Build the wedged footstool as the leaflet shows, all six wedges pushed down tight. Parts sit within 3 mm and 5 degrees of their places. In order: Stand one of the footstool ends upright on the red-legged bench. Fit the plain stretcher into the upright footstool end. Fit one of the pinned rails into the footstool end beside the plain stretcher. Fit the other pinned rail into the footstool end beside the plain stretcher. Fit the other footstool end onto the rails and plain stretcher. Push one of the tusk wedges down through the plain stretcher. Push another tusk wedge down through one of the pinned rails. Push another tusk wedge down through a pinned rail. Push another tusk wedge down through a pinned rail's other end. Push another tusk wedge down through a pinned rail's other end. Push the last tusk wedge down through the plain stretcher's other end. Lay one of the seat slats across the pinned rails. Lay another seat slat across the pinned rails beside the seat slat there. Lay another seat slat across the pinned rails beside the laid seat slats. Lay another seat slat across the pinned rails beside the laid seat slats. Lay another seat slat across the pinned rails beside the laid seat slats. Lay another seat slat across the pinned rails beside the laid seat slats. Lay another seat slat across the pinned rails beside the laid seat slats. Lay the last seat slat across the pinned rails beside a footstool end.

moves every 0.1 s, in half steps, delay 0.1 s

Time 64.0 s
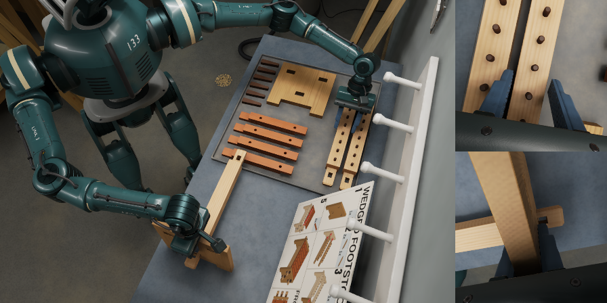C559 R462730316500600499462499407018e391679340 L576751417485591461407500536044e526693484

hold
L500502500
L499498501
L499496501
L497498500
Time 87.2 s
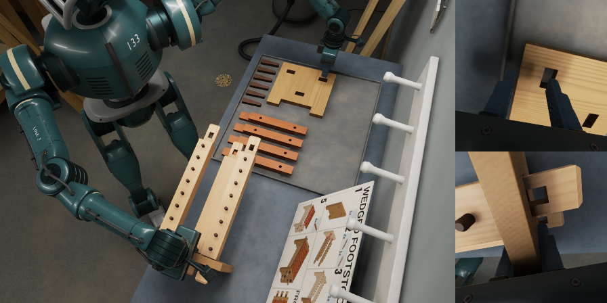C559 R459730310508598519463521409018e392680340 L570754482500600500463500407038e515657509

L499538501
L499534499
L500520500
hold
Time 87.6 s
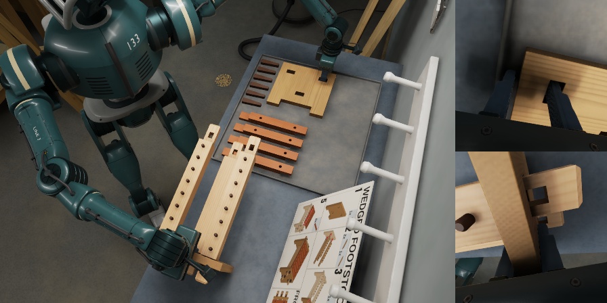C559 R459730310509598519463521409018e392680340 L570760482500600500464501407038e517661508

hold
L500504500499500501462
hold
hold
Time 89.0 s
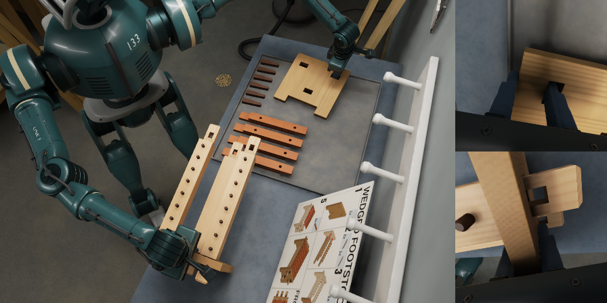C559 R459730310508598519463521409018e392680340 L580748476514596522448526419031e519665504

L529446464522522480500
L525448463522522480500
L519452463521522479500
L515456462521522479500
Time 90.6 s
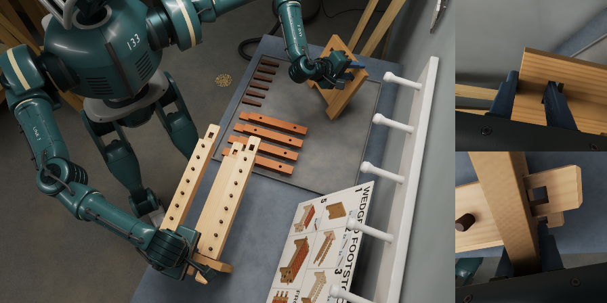C559 R459730310508598519463521409018e392680340 L584716447590533528468594490031e522673500

L467486490507522467500
L466490495504522467500
L465494496503522469500
L473504499501516476500
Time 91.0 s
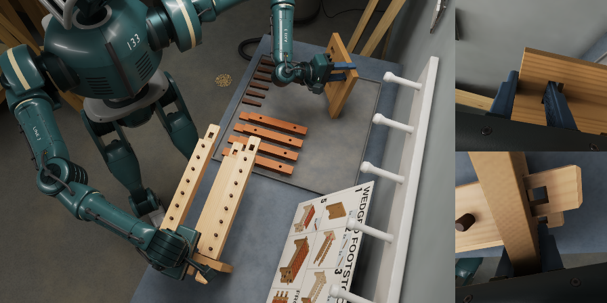C559 R459730310509598519463521409018e392680340 L577714445599511512490599498031e522670501

L483514500501510484500
hold
L500510500496502499500
hold
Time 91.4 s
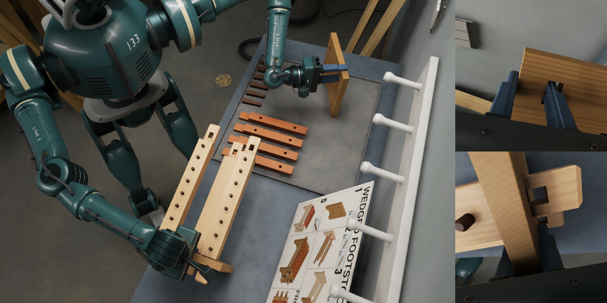C559 R459730310509598519463521409018e392680340 L573715444600500506500600502031e522672501

L501506501
hold
L501502499497500500500
L501502499500500500510
L501500499500500500508
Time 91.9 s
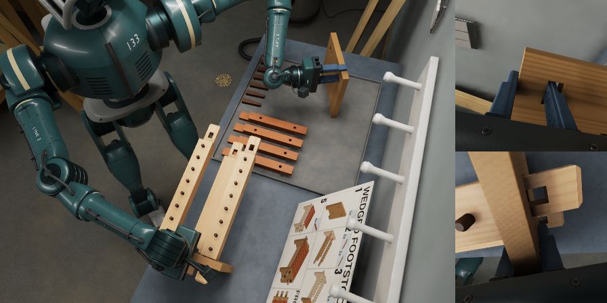C559 R459730310509598519463521409018e392680340 L573715444600500505500600502031e522672501

hold
L501500499
L497500500499500501500
L479500499
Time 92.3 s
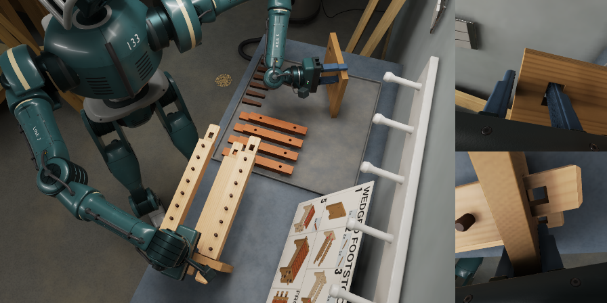C559 R459730310508598519463521409018e392680340 L573715444600500505500600502039e522672501

L463498500500500506500
L465494505499502521500
L480486511498502537500
L492484514498502545500
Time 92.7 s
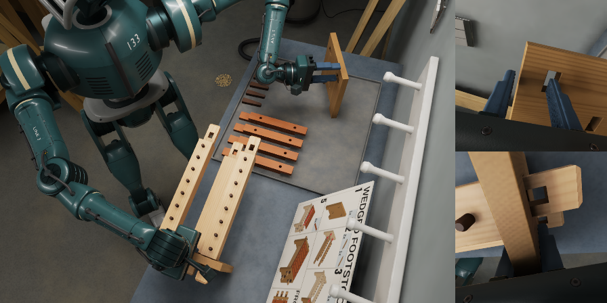C559 R459730310508598519463521409018e392680340 L567714445599514505486599501039e520664503

L497486514496502550500
L499486516498502551500
L500484517498502551500
L500488517499502552500
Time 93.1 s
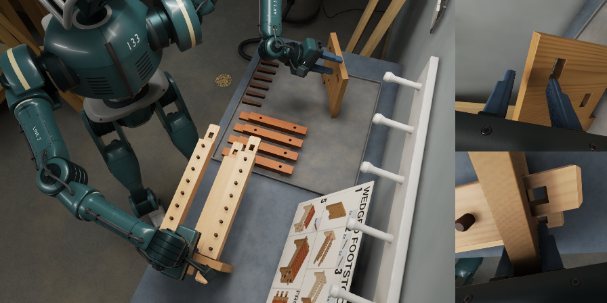C559 R459730310508598519463521409018e392680340 L566711449590544504456590499039e513649508

L503488517499502552500
L504488516499500552500
L504488516498500551500e475474506
L503488514499500550500
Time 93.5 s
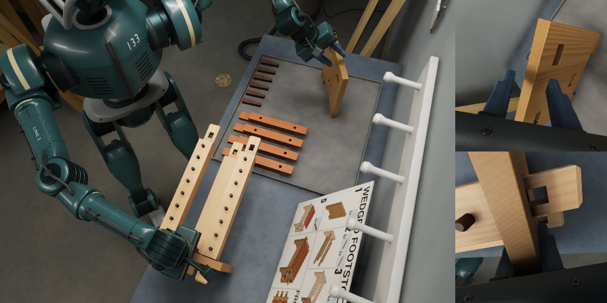C559 R459730310509598519463521409018e392680340 L567708453564576503424565497039e502635512

L502488513498500545500
L499494507499502530500
hold
hold
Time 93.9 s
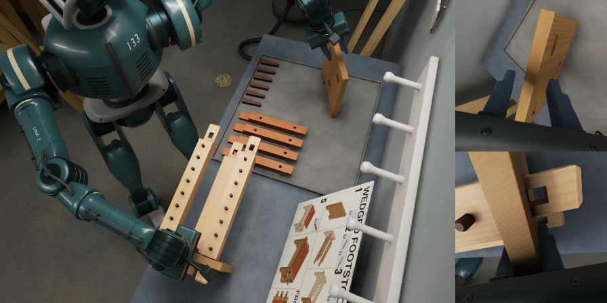C559 R459730310508598519463521409018e392680340 L568706454547588501412547497039e501635512

hold
L504506513500498523500
L509508525500498545500
L512510531499498555500
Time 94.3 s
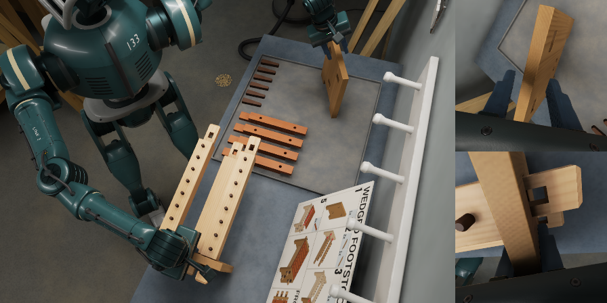C559 R459730310509598519463521409018e392680340 L569706457533594501406533495039e504638511

L507512530501500554500
L506528523499500544500
L503550514499500530500
L501562507
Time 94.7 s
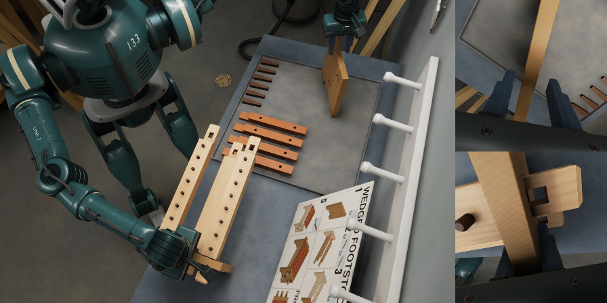C559 R459730310509598519463521409018e392680340 L570712462502600500400502495039e512647508

L500558503
L500536500
L500514500
L500502500
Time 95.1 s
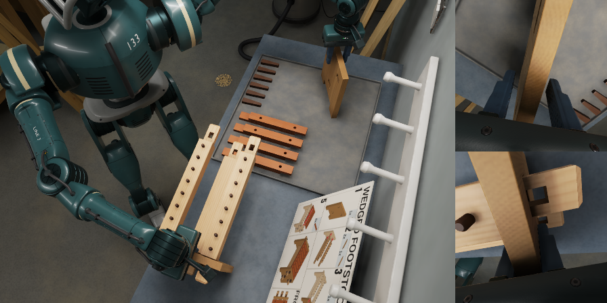C559 R459730310508598519463521409018e392680340 L570721462501600500400501495039e513650508

hold
L500500500500500500461
hold
hold
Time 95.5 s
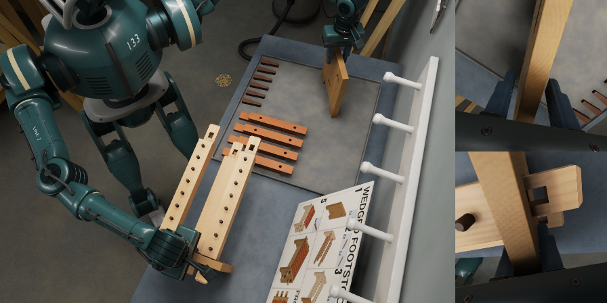C559 R459730310508598519463521409018e392680340 L570721462501600500400501495028e513650508

hold
hold
hold
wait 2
L496472496501498501500
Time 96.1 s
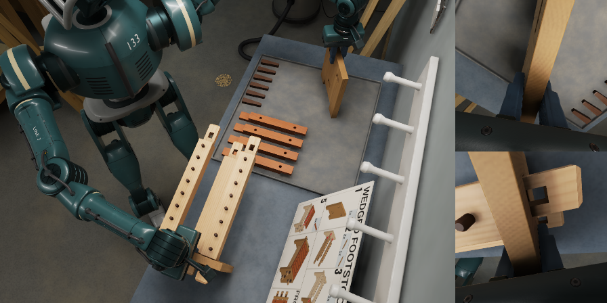C559 R459730310509598519463521409018e392680340 L570721462502600500400502495018e513650508

L486448492501494501500
L462442476501482499500
L436454462503470494500e475456506
L420464453503464494500e473452502
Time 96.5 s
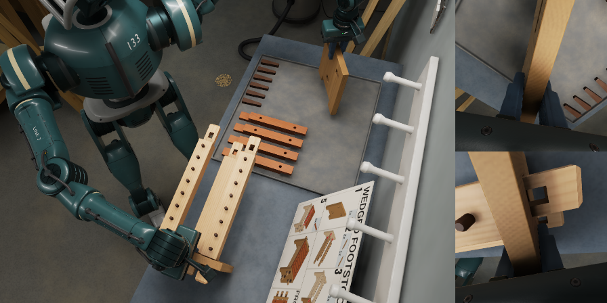C559 R459730310508598519463521409018e392680340 L565712459502600502401502486018e510644509

L413468451504462496500e477454495
L413474451503462497500e483462492
L415476450503462494500e487466487
L413478446503462494500e493468479
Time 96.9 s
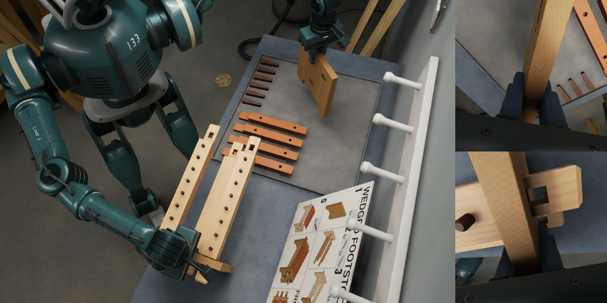C559 R459730310508598519463521409018e392680340 L547707448505600505409506459018e506635507

L412480441504460496500e498466467
L410484437503460497500e502464455
L412488433501462496500e502460443
L412492430501462496500e499454429
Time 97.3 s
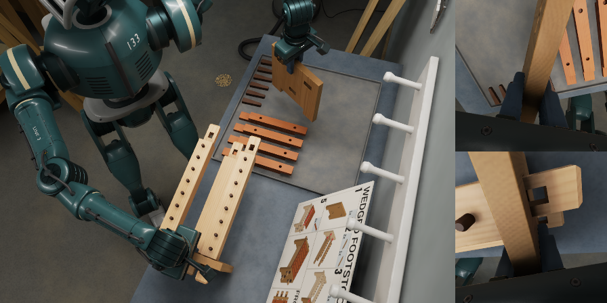C559 R459730310508598519463521409018e392680340 L528704436506599510424511436018e506627498

L413494429501464496500e505462424
L414496427501464496500e519482421
L416496426501464496500e526496416
L420498424503466497500e523500408
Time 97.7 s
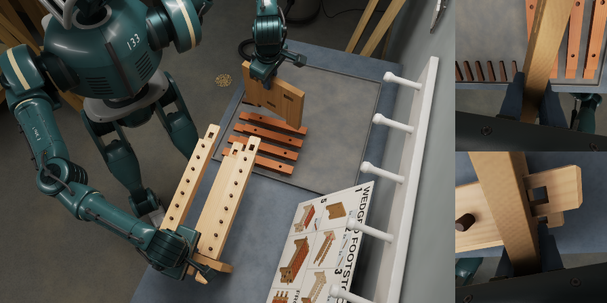C559 R459730310509598519463521409018e392680340 L510703420507599513444515418018e509622481

L426498424503470497500e517502405
L439502428500476497500e516510412
L454506435499484499500e515516422
L467510439e516524429
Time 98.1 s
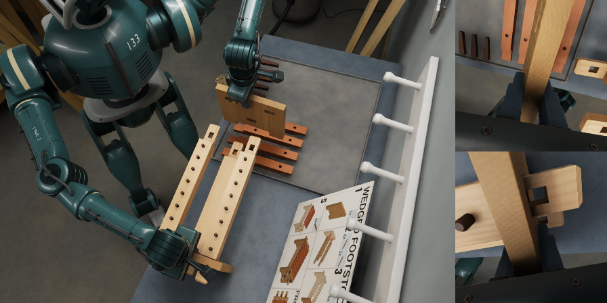C559 R459730310509598519463521409018e392680340 L496704407507598516460518410018e511622466

L475512445e514528438
L487508465500498500500e510520462
L496500484
L501496496
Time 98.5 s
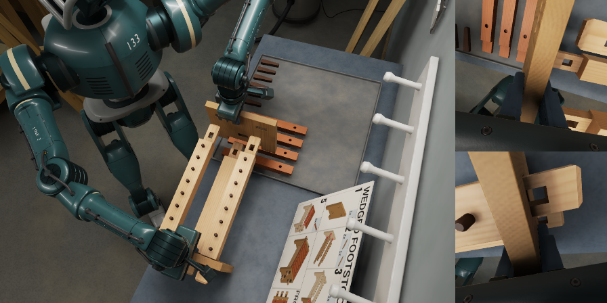C559 R459730310509598519463521409018e392680340 L490707396506598517463518409018e514627453

hold
hold
hold
L494500492501502499500
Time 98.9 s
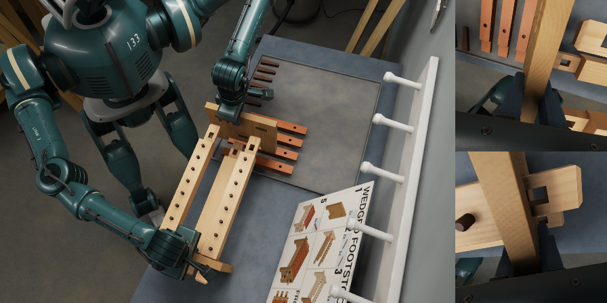C559 R459730310509598519463521409018e392680340 L490707396506599516463517409018e514627453

L489502483506502497500e497506469
L486504478506502497500e497512460
L486504478506502497500e497512463
L489502483e498510473
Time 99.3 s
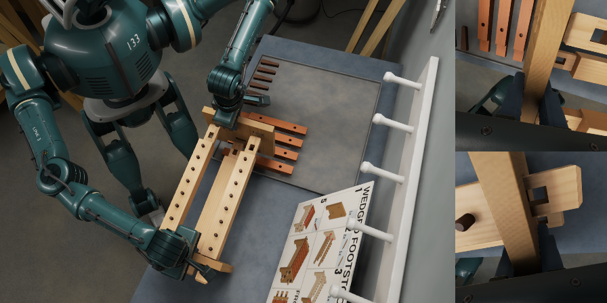C559 R459730310509598519463521409018e392680340 L488708392508598520462521410018e514629446

L493500487e503510483
L496498490e506512489
L496498490e506512489
hold
